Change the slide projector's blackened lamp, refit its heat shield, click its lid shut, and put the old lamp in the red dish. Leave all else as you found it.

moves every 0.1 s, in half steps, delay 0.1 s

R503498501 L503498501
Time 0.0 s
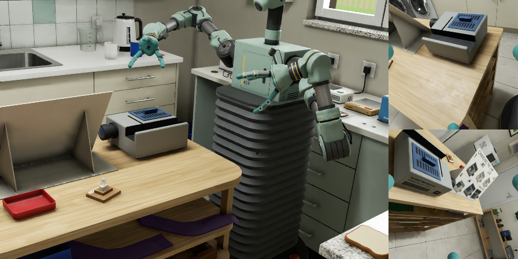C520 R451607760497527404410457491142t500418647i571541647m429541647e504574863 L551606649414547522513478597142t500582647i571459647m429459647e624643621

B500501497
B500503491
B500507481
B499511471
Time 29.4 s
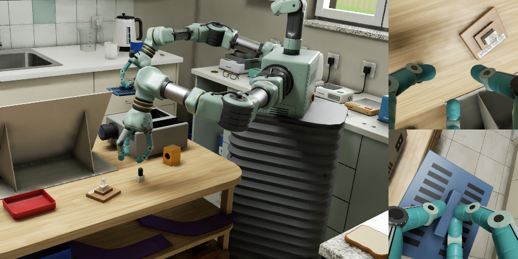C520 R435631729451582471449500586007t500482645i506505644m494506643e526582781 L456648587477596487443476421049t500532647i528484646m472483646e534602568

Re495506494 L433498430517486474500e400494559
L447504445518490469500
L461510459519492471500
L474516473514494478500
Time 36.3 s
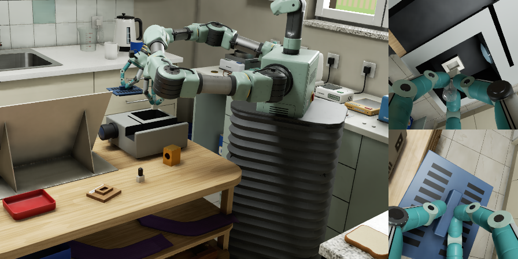C520 R435631729451582471449500586007t500482645i506505644m494506643e526582781 L468633686500600499423499436009t500508646i511493646m485492646e485596621

L499524527
L502512513502502499500
hold
hold
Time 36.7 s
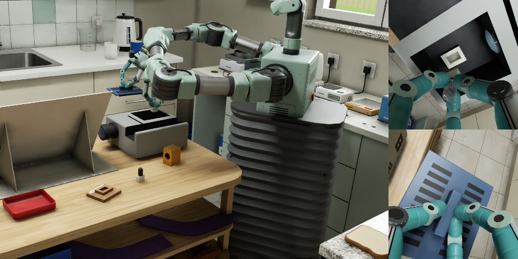C520 R435631729451582471449500586007t500482645i506505644m494506643e526581781 L467637691500600500422500437009t500508646i511493646m485492646e483599626

hold
L501518497
L499538494501500497500
L498556492
L500560496
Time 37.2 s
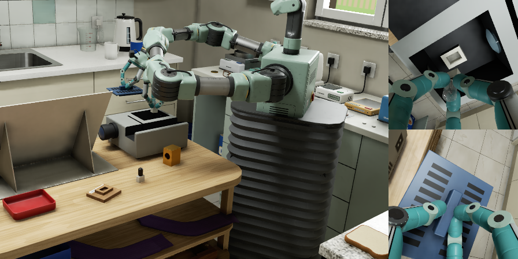C520 R435631729451582471449500586007t500482645i506505644m494506643e526581781 L467639691501600500422500438009t500508646i511493646m485492646e483601626

L501556497t500492496m515506492
L503546501
L503534501
L504522500
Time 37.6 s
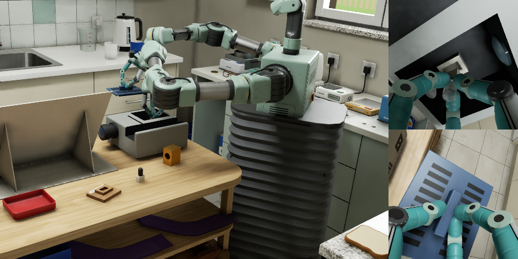C520 R435632729451582471449500586007t500482645i506505644m494506643e526582781 L466649690502600500422502438009t500508646i511493646m485491646e484607624

L503514501
L503512501
L503512501t499494497i488505493m512506494
L503512501t499495498i490504495m510504495
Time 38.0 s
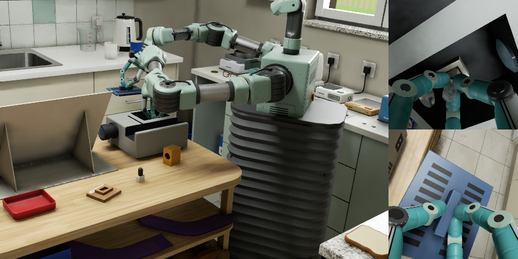C520 R435631729451582471449500586007t500482645i506505644m494506643e526581781 L466652690502600500422502438009t500508646i511493646m485491646e484609624

L503510501
L503510501
hold
hold
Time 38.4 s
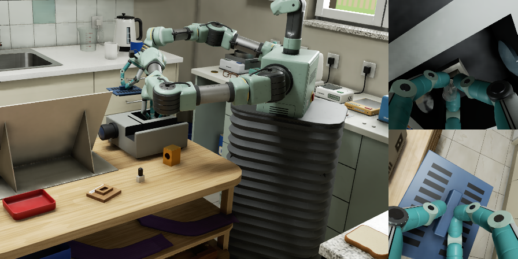C520 R435631729451582471449500586007t500482645i506505644m494506643e526581781 L466654690502600500422502438010t500509646i511493646m485491646e484611624

hold
L505498502t500495498i491504496m509504496
L505496502t500498499i497501499m503501499
Lt500501500i501500500m499500500
Lt500502500i502499500m498499500
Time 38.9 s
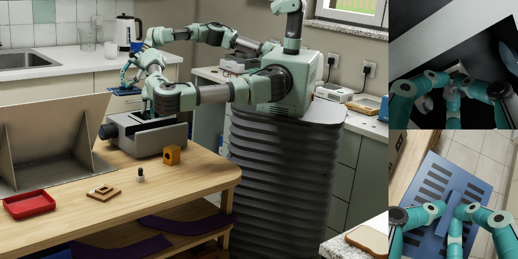C520 R435631729451582471449500586007t500482645i506505644m494506643e526582781 L466655690502600500422501438011t500509647i512493647m485491646e484611624

L503496501t500503500i503498500m498498500
L503492501t500504500i503497500m497497500
L503474501t500516499i510494500m490494500
L503450501t500522500i516491500m483490501
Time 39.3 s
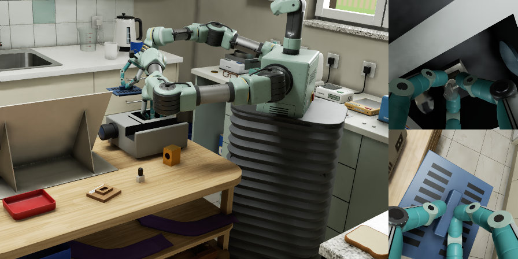C520 R435632729451582471449500586007t500482645i506505644m494506643e526582781 L467655690502600500422502438017t500513647i515492647m482489646e484611624

L505420496t500526500i521488500m478487501
L510398484500496500500t500518500m484491500
L522396452498494501500i510494500m493496500
L534408417498490501500m500500499
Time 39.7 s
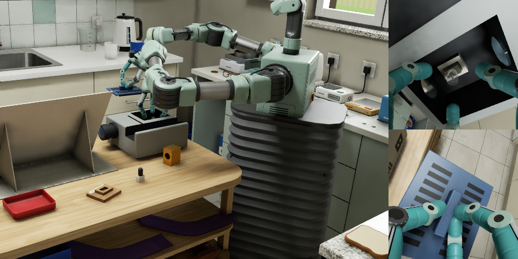C520 R435631729451582471449500586007t500482645i506505644m494506643e526581781 L467645689502600500422502438067t500541647i534480647m462477647e484605624

L543432386498488501500
L550456368500488500500m502501500
L554474361500488500500
L555488359500488500500
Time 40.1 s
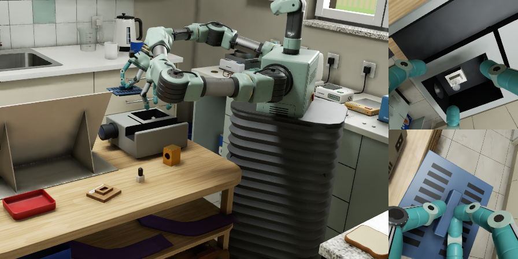C520 R435631729451582471449500586007t500482645i506505644m494506643e526581781 L472633675501600500426501433072t500544647i538478647m461477646e489597611

L555502361498488501500
L555516361498486501500
L553536369498488501500
L547554380498488501500
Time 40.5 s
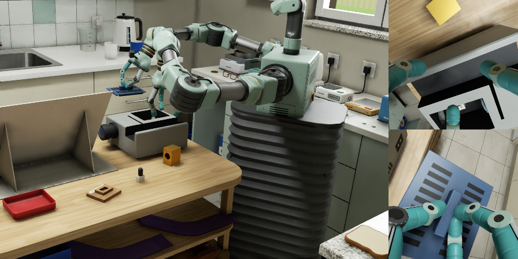C520 R435631729451582471449500586007t500482645i506505644m494506643e526582781 L480633653500600500430500428072t500544647i538478647m462478647e502598591

L538572407498490501500
L528580433500490500500
L518578463500492500500
L511566481
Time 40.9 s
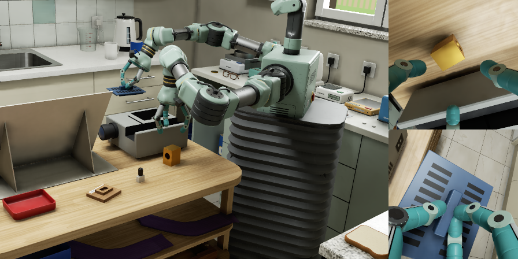C520 R435631729451582471449500586007t500482645i506505644m494506643e526582781 L486643636500600500435500424072t500544647i538478647m462478647e518602577

L506542495
hold
hold
hold
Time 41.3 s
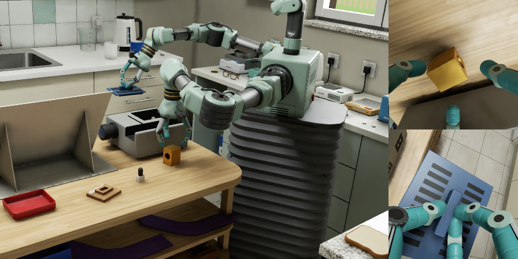C520 R435632729451582471449500586007t500482645i506505644m494506643e526582781 L487652634500600500436500423072t500544647i538478647m462478647e522604574

L503498501
hold
L503500501t500496500i496502500m504502500
L503512501500498500500t500488500i489506500m510506500
L502526499t500488500m510506500
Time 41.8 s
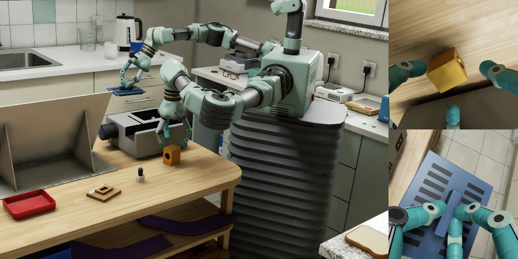C520 R435631729451582471449500586007t500482645i506505644m494506643e526582781 L487652634500600500436500423067t500541647i536479647m464479647e522604574

L502534499t500488500i489507500m511506500
L502534499t500497499i496502499m503502499
L503526501t500494498i492505497m508505497
L503518501t500499500i499501500m501501500
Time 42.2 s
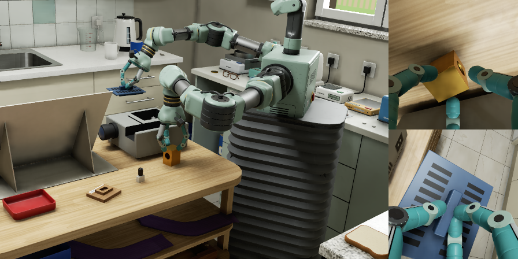C520 R435631729451582471449500586007t500482645i506505644m494506643e526582781 L487657634500600500437500422043t500529646i525485646m474485646e523605574

Lt500497500i495503499m505503499
L503506501t500495499i490504498m509504498
Lt500494498i489505496m511505496
Lt500495498i489505496m511505496
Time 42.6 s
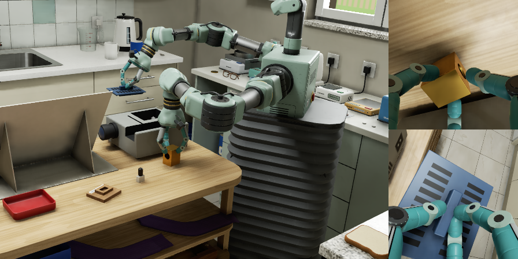C520 R435631729451582471449500586007t500482645i506505644m494506643e526582781 L487659634500600500437500422038t500524645i525488646m474488646e523605574

Lt500497499i489504496m512504496
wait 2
L503478501
L503454501498502501500
L499420507498504501500i488503496
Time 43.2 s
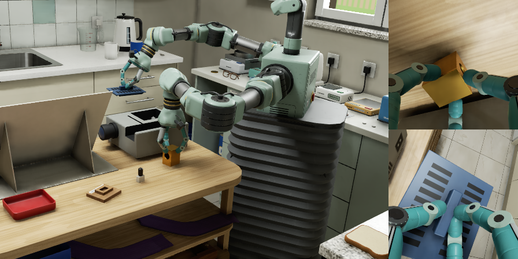C520 R435632729451582471449500586007t500482645i506505644m494506643e526582781 L487659634500600500437500422035t500522644i525490646m474489646e523605574

L496396515500508500500
L491380533500510500500i488502496
L485376552500510500500
L476384576500510500500
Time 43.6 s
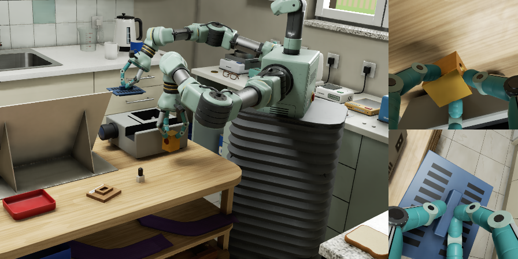C520 R435631729451582471449500586007t500482645i506505644m494506643e526582781 L486644636500600500434500425035t500522644i525489646m474489646e519603576

L468400595500512500500
L459424615500512500500
L456448627500512500500e404454614
L454470635500512500500e412460617
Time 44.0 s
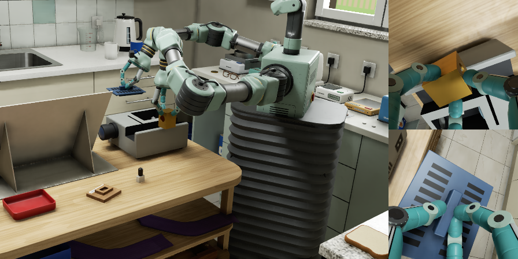C520 R435632729451582471449500586007t500482645i506505644m494506643e526582781 L480629650500600500430500429035t500522644i525489646m474489646e505597588

L453484638500510500500
L452494636500510500500
L452500631501510502500
L457506620501510502500
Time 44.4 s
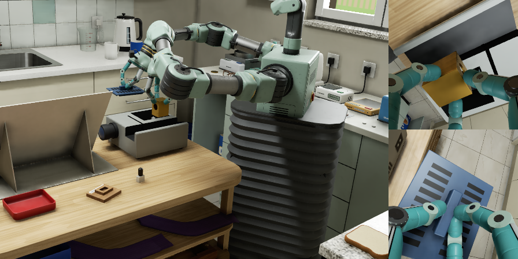C520 R435631729451582471449500586007t500482645i506505644m494506643e526582781 L472627671501600500426500433035t500522644i525489646m474489646e492592606

L463510604501510502500
L473516579m512502496
L483520557
L493516532
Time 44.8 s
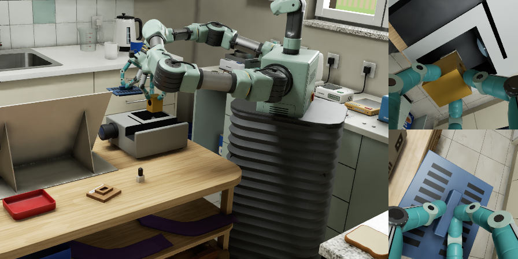C520 R435632729451582471449500586007t500482645i506505644m494506643e526581781 L466629687500600500423500437035t500522644i525489646m474489646e485591622

L499510516
hold
hold
hold
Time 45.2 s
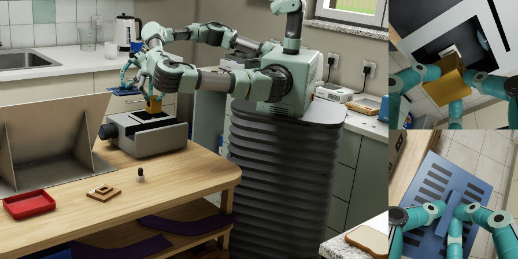C520 R435631729451582471449500586007t500482645i506505644m494506643e526581781 L465631690500600500423500437035t500522644i525489646m475489646e484593625

L503514501502502499500
L503534501504502498500
L504554500
L504560500i488501496
L504556500
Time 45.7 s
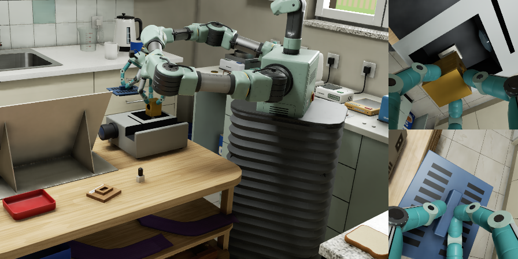C520 R435631729451582471449500586007t500482645i506505644m494506643e526581781 L465635690501600501422501437035t500522644i525489646m475489646e484596625

L503548501
L503536501
L503524501
L503516501
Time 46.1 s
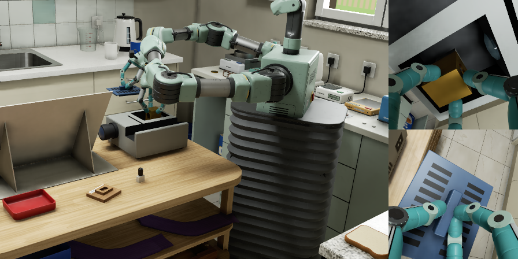C520 R435632729451582471449500586007t500482645i506505644m494506643e526581781 L465644690501600502422502437035t500522644i525489646m474489646e484602624

L503514501
L503514501
L504514503
L504514503
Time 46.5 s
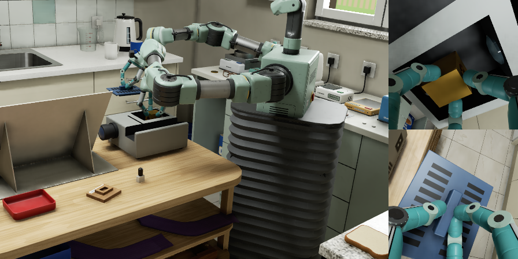C520 R435631729451582471449500586007t500482645i506505644m494506643e526581781 L465647690501600501422502437035t500522644i525489646m474489646e484604623

L504514503
hold
L503504501
hold
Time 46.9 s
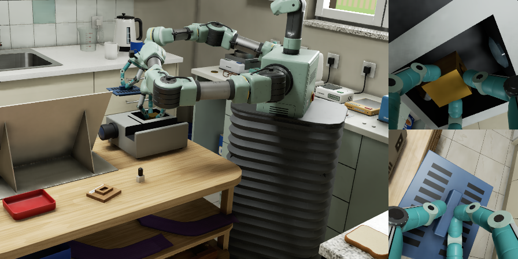C520 R435631729451582471449500586007t500482645i506505644m494506643e526581781 L465649690501600501422502438035t500522644i525489646m475489646e484606623

Lm512502497
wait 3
L503496501i491502497m509502497
L503494501t500499500i497501499m503501499
Lt500501500i501500500m499500500
L503490501t500502500i502499500m498499500
L504474500t500504500i502498500m498498500
